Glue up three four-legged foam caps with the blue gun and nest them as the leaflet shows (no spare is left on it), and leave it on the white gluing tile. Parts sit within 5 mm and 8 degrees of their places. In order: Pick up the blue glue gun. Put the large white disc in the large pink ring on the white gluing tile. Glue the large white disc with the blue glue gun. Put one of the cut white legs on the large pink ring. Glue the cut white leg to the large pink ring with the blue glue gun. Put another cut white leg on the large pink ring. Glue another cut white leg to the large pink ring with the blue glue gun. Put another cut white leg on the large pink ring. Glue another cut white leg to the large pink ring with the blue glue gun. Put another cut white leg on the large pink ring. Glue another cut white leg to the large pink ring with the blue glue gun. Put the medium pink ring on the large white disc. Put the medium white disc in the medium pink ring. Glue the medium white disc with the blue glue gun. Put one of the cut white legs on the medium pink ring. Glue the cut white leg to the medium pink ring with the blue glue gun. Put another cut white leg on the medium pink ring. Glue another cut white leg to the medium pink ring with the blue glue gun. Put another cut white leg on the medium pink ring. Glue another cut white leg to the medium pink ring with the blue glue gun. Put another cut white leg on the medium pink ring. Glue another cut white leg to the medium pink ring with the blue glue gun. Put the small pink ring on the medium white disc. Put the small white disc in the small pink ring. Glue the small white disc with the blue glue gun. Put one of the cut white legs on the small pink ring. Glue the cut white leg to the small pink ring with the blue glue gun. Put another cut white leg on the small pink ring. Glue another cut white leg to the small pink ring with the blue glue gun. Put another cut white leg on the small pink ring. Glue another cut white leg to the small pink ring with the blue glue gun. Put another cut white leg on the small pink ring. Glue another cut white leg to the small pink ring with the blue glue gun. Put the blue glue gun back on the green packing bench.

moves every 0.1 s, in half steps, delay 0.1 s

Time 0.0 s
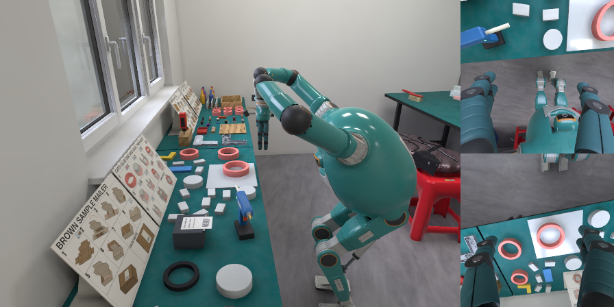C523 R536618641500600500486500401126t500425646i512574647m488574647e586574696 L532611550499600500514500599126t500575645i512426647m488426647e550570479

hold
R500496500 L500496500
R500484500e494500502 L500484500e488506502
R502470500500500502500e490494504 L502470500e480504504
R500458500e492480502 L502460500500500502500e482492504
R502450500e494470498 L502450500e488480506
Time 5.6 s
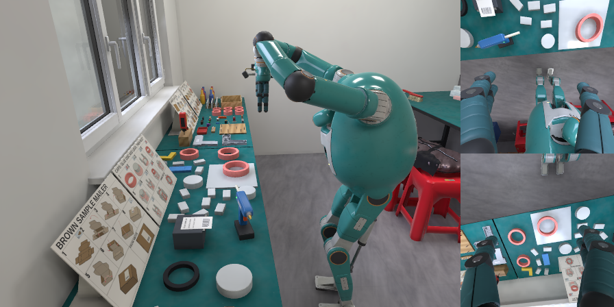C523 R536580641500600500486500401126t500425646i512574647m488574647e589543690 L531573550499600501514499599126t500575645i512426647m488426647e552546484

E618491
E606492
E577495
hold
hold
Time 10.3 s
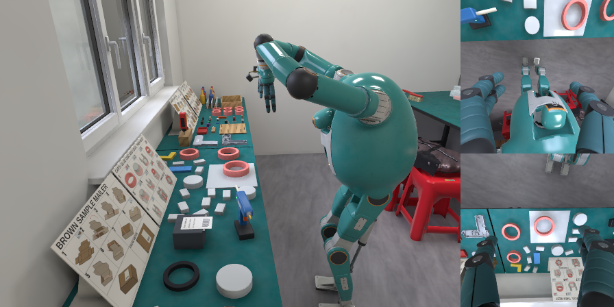C523 R538583644495600498505498400126t500425646i512574647m488574647e594542694 L539574559512598515507484598107t500563646i512439647m488439647e554543483

R509522520500438515500 L556478583544472454500t500494500i500509500m500509500e487542497
R512524524501430518500 L553466588544464447500t500494500i500504500m500504500
R515528525503424522500 L540452585545458443500t500495500i500499500m500499500
R515530527506422523500 L522440579544454439500t500495501i500507500m500507500
R513530526508420525500 L501434568542450438500t500501500i500501500m500501500
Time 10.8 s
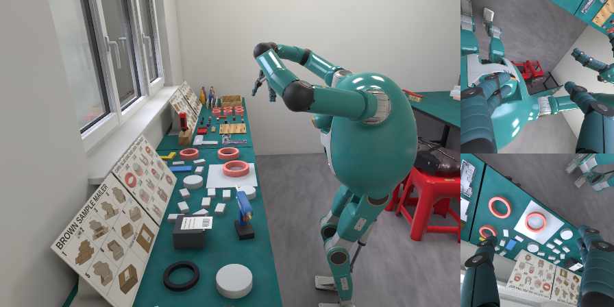C523 R540590650481598491566506425126t500425646i512574647m488574647e606547702 L554564584540568562460452578088t500553646i512449647m488449647e552552481

R513530528511420526500 L480434559540448436500t500499500
R515530527513420528500 L456434546535446435500t500485499i500510500m500510500
R515530527516424529500 L439440534531448436500t500497499i500499499m500499499
R515530527519424532500 L422448520529446437500t500495500i500504500m500504500
R513532528521424532500 L409460507527444435500t500506500i500494500m500494500
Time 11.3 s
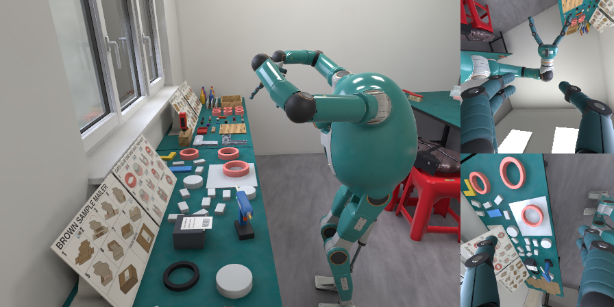C523 R544597657467593484594530481126t500425646i512574647m488574647e624551709 L546548597531524592412469537071t500544646i512456647m488456647e552560477

R513530526525426533500 L397474491525444436500t500504500i500496500m500496500
R515532527527426534500 L387488479523444434500
R515530527530428536500 L389504468519446437500
R515530527530430538500 L390516458518446440500
R515532527532432537500 L394530449516448442500
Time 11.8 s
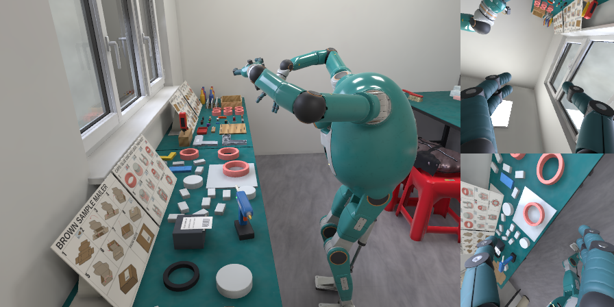C523 R547606665451584476563554556126t500425646i512574647m488574647e642548710 L515542593481497598406531483082t500550646i512451647m488451647e557558470

R515532527535434539500 L398540441512450443500
R513530526537438540500 L410550438511454448500
R513530526537442538500 L422554435510456450500
R512528524536446536500 L431564433508458450500
R510526524536450536500e524508498 L436570428506456451500
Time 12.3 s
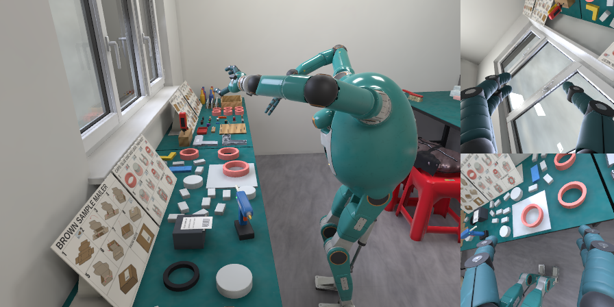C523 R551614671439572469501540591126t500425646i512574647m488574647e654544707 L489554576442506581447573457083t500550646i512451647m488451647e564546466

R509524520533456533500e519514501 L443578424506456451500
R508520516530462529500e517516502 L451582422504458451500
R508516516525470527500 L463584421504458451500
R508518515522476521500 L473592418504458450500
R508516515516482514500 L486592419504460451500
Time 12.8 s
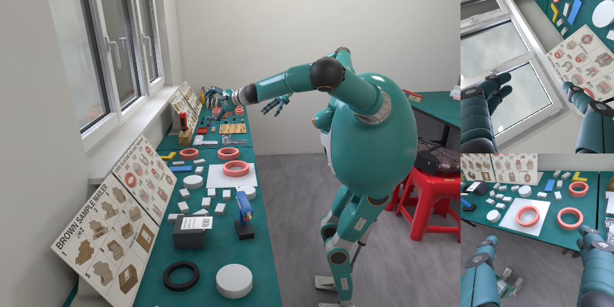C523 R553619677431563465462510592126t500425646i512574647m488574647e659547707 L476576555424533556503588452083t500550646i512451647m488451647e567535469

R508516515511488510500 L493592417502458452500e503476518
R504512509506492507500 L504594417500458452500e499490511
L514592418500460451500e496508499
L525594419501460448500e494530483
L531588426502462450500e493546473
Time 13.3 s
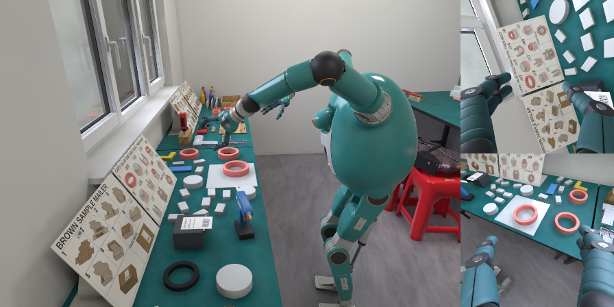C523 R554622679430561464454500589126t500425646i512574647m488574647e661551707 L476602532430565529556575465083t500550646i512451647m488451647e568531471

L526562450500474467500e495534481
L512522481499490488500e498514492
hold
hold
hold
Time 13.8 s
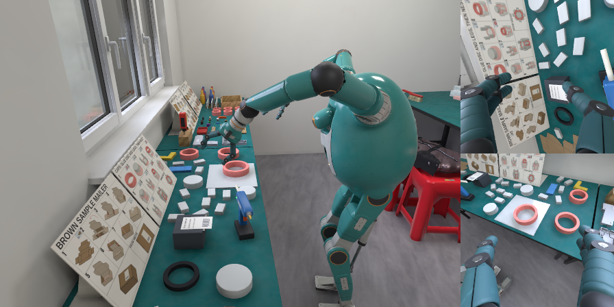C523 R554622679430561464454500589126t500425646i512574647m488574647e661551707 L480612523440578519574563475083t500550646i512451647m488451647e567538467

hold
L523536469500484477500
R500498502502502500500 L546568439499466457500
L558576429500462451500
L562566437498466451500
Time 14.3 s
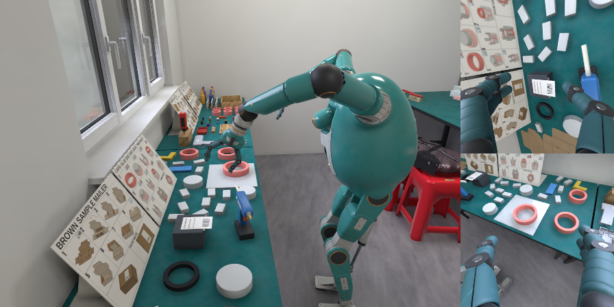C523 R554622679430561464455500589126t500425646i512574647m488574647e661550707 L485620517451586512585550485083t500550646i512451647m488451647e567539467

R498500500 L565556446496468453500
L563546455495470458500
L557538463496474462500
L547530467498480468500
L537522476498486476500
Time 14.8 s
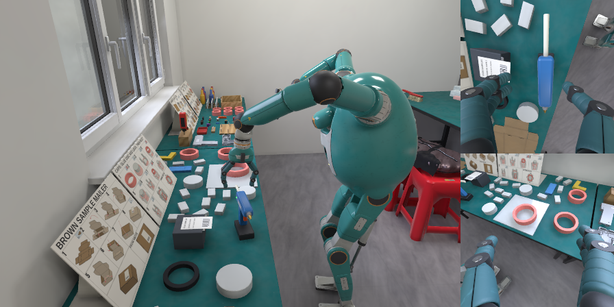C523 R554622679430562465455500589126t500425646i512574647m488574647e661550707 L504635502491600501599509513083t500550646i512451647m488451647e566543465

L525516483498490484500
L513508493
hold
hold
L492520500t500494500i500504500m500504500
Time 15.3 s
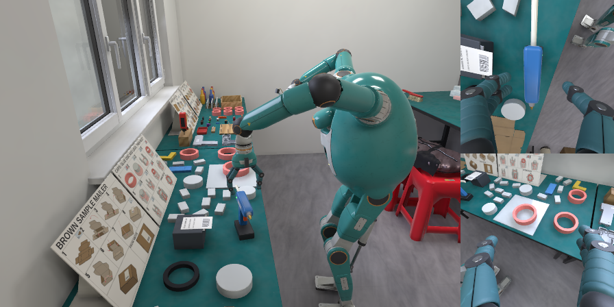C523 R554622679429562465455500589126t500425646i512574647m488574647e661550707 L508638499500600500598500519083t500550646i512451647m488451647e565545465

L484542500i500505500m500505500
L485554500i500505500m500505500
R500500500 L494552500i500505500m500505500
L500546500i500505500m500505500
L502538500
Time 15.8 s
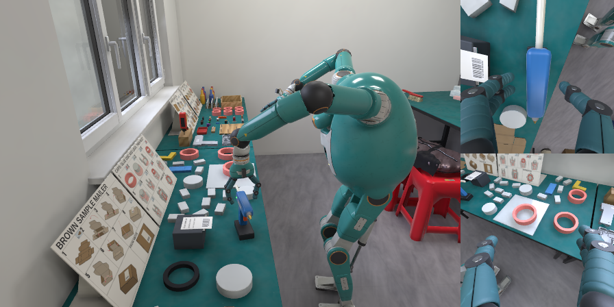C523 R554622679430562465455500589126t500425646i512574647m488574647e661550707 L506650499501600500598499519071t500545646i512456647m488456647e561551467

L500524500t500497500i500502500m500502500
Lt500496500i500503500m500503500
Lt500498500i500501500m500501500
Lt500496500i500505500m500505500
Li500503500m500503500
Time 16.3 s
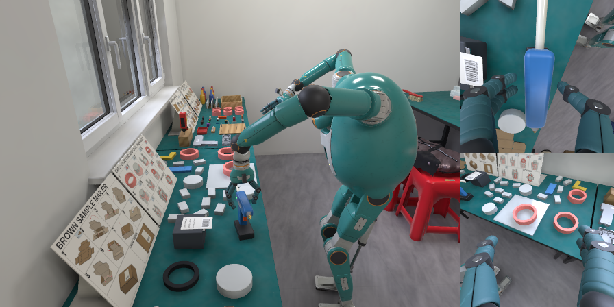C523 R554622679429562465455500589126t500425646i512574647m488574647e661550707 L506654499500600500598500519065t500542646i512460647m488460647e559553468

Lt500495500i500505500m500505500
Lt500495500i500505500m500505500
Lt500495500i500505500m500505500
Lt500495500i500505500m500505500
Lt500495500i500505500m500505500
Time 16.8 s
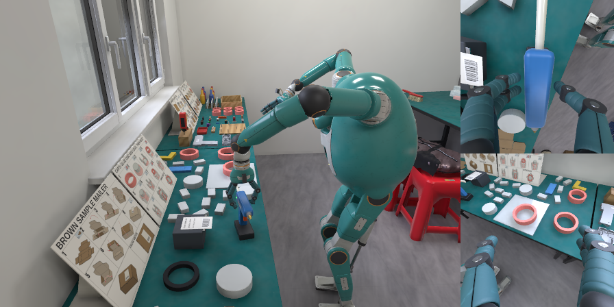C523 R554622679430562465455500589126t500425646i512574647m488574647e661550707 L506654499500600500598500519051t500535646i512467647m488467647e559553468

Lt500494500i500505500m500505500
Lt500494500i500505500m500505500
Lt500494500i500505500m500505500
Lt500494500i500505500m500505500
Lt500494500i500505500m500505500
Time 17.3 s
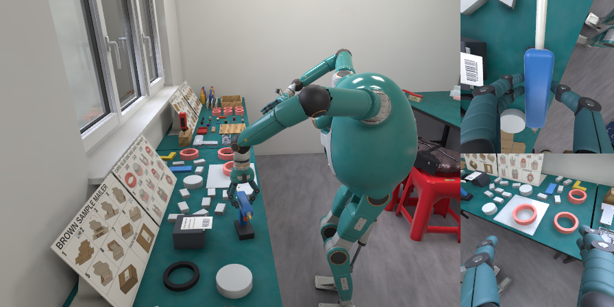C523 R554622679430562465455500589126t500425646i512574647m488574647e661550707 L506654499500600500598500519038t500528646i512473647m488473647e559553468

Lt500499500i500505500m500505500
Lt500493498i500505499m500505499
Lt500482493i500512496m500512496
Lt500473488i500519493m500519493
Lt500472487i500520492m500520492
L500500500i500521493m500521493
Lt500473488
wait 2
L500478500
L500456502498502500500
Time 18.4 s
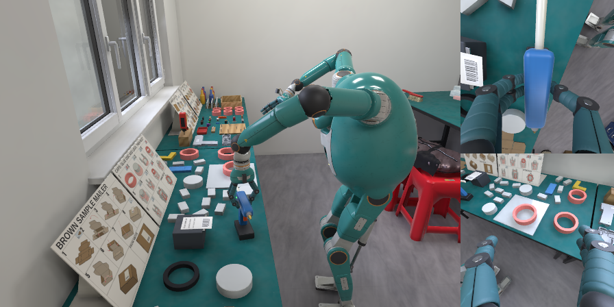C523 R554622679429562465455500589126t500425646i512574647m488574647e661550707 L506654499500600500598500519030t500523645i512477646m488477646e559553468

L498446507498510500500
L498450509500522500500
L499464511501536498500
L497480511501548498500
L497490513500560498500e496498507
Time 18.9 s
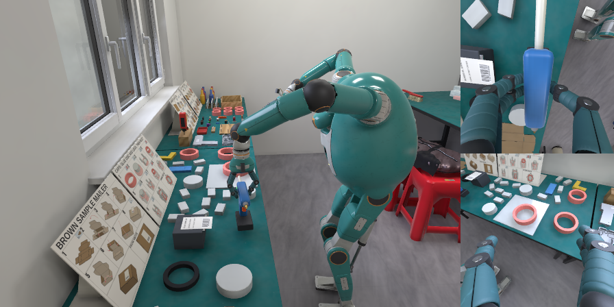C523 R554622679429562465455500589126t500425646i512574647m488574647e661550707 L506643500500600500600500503030t500523645i512476647m488476647e562549466

L497490513500568500500e496498507
L498488517502578500500e497500505
L498492515501584498500e495506503
L496492517502588500500e495506503
L496494517502588500500e495506503
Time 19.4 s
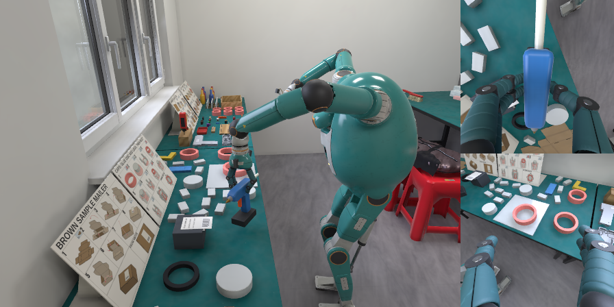C523 R554622679429562465455500589126t500425646i512574647m488574647e661550707 L505641504500600499581499441030t500523645i512476647m488476647e561550468

L496492517502588500500e495506503
L498496517501588498500e493508506
L498496517501588498500e493506506
L496494517502586500500e494504508
L498500517502588500500e491508506
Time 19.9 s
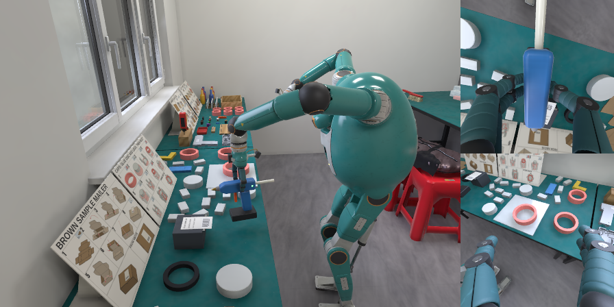C523 R554622679429562465455500589126t500425646i512574647m488574647e661550707 L504640509500600500512500401030t500523645i512476647m488476647e559552469

L496494517502588500500e493506506
L498500517500588498500e492510508
L494496518502588500500e494508508
L498500517502588500500e492508508
L498504517501588498500e492510508
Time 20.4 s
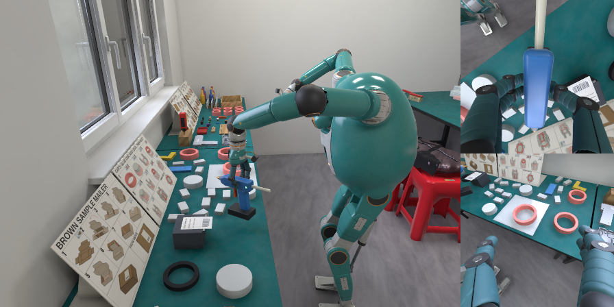C523 R554621679429561465455499589126t500425646i512574647m488574647e661550707 L503641513500600500436500423030t500523645i512476647m488476647e558554471

L498502515500582500500e492508508
L496502516502576500500e494508508
L499504513502566500500e493510506
L499502511500558500500t500474490i500522492m500522492e493508506
L499504511500548500500e493506506
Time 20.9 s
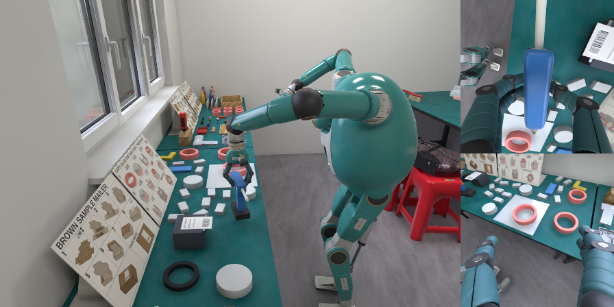C523 R554622679430562465455500589126t500425646i512574647m488574647e661550707 L502642517501600500402501480030t500523645i512476647m488476647e556557473

L499506511500538500500e493506506
L498510509500526500500e494508508
L500514508500516500500e494508508
hold
hold
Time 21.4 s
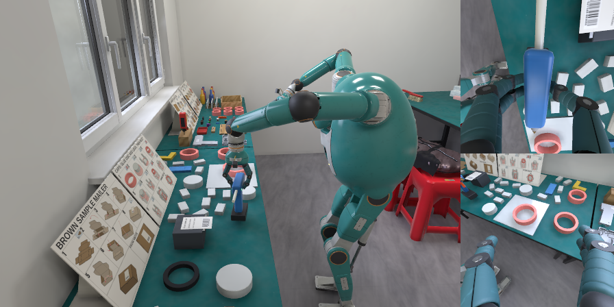C523 R554622679429562465455500589126t500425646i512574647m488574647e661550707 L502645520500600499401500516030t500523645i512476647m488476647e554559474

hold
L500496500
hold
L500504500
L500516502502500500500
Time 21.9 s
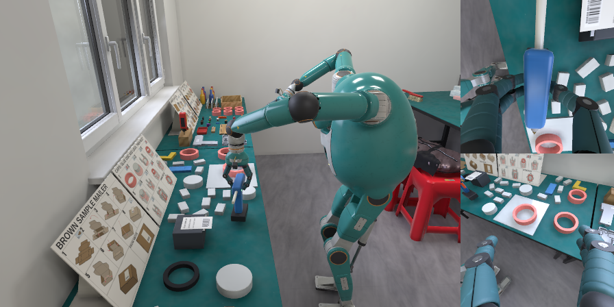C523 R554622679430562465455500589126t500425646i512574647m488574647e661550707 L502646520500600499401500517030t500523646i512476647m488476647e554559474

L500524502
L502524500
L500518500
L500514500
L500508500
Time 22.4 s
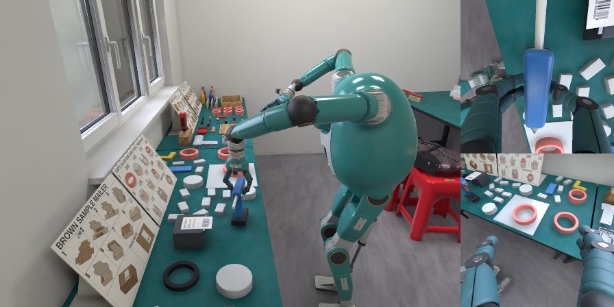C523 R554622679430562465455500589126t500425646i512574647m488574647e661550707 L502652520500600500401500517030t500523646i512476647m488476647e553563475

hold
hold
R481506490506500500500 L502502500t500480492i500517494m500517494
R464510480513500501500 Lt500493498i500506498m500506498
R464512478515498500500 Lt500501500i500499500m500499500
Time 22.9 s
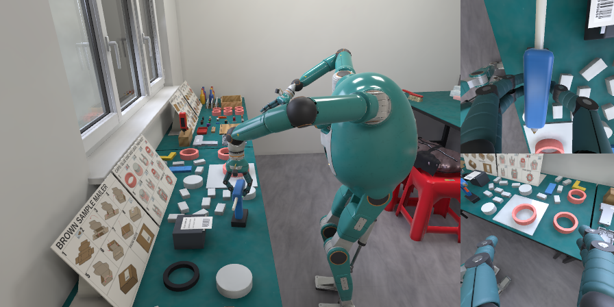C523 R553622679429562466455498589126t500425646i512574647m488574647e659549708 L502654520500600500401500517030t500523645i512476647m488476647e553563475

R472508480513498501500 Lt500502500i500498500m500498500
R477506483513500501500 Lt500504500i500497500m500498500
R477504483513500501500 Lt500504500i500497500m500497500
R474502488513500503500 Lt500512500i500489500m500489500
R465508482517500502500 Lt500512500m500488500
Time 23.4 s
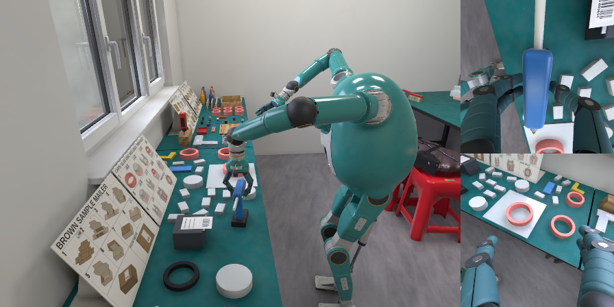C523 R545625673430565472454487588126t500425646i512574647m488574647e648549710 L502654520500600500401500517037t500527646i512472647m488472647e553563475

R440516466530498503500e426550517 Lt500510500m500491500
R415518451542496504500 L498492500t500503500i500498500m500498500
R403522444548498500500 L498470499t500509500i500492500m500493500
R398520439549496500500 L500450502502498500500t500513500i500488500m500488500
R402522438549494498500 L506438507506490499500
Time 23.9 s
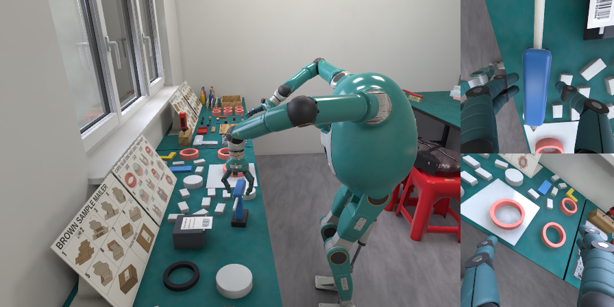C523 R528630663429570490452462579126t500425646i512574647m488574647e625564712 L502651520500600500401500517060t500539646i512462647m488462647e553562475

R404524438548494494500 L514444513511478495500e513470486
R406524439548496492500 L521464519516464492500
R413522444545496491500e373526413 L527482524522454490500
R423518449537494491500 L529482526526444487500
R436514459529496493500 L531478525527436485500
